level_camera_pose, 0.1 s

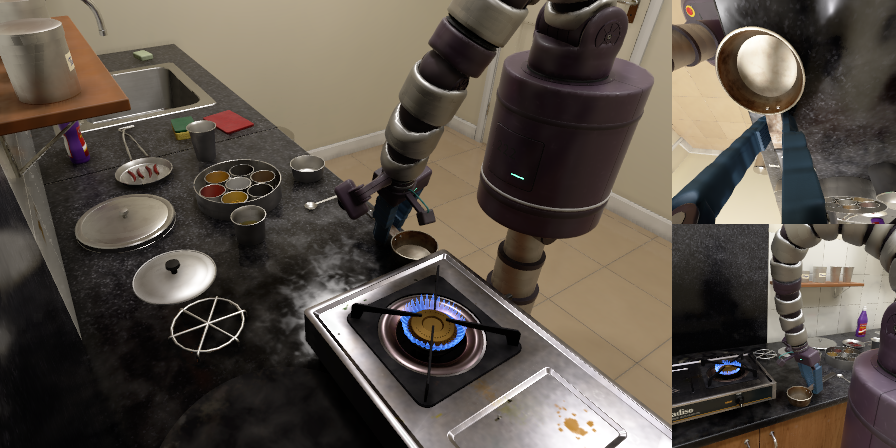R 100 614 814, -7 94 34, -77 16 -62, 16. Camera 1485, 0 59 81, 100 0 0
R525653454493594534423516438016

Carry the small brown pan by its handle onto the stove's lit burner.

R525652454492594534423516438000
